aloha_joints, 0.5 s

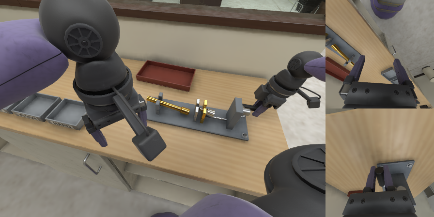R joints 55 106 -78 89 112 -60 -68, 218 -469 46, 11 12 -99, -71 71 0, 18. L joints 96 5 -71 105 96 -108 101, 272 -55 189, 0 0 -100, 0 100 0, 68. Torso joints 354. Camera 110 -43 423, 55 -33 -76, -51 -86 0
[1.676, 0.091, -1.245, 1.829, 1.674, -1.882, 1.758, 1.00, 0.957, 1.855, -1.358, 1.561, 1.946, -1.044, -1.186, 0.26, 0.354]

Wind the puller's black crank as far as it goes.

[1.675, 0.100, -1.240, 1.846, 1.678, -1.883, 1.765, 1.00, 0.884, 2.065, -1.510, 1.969, 1.858, -0.759, -1.033, 0.15, 0.354]
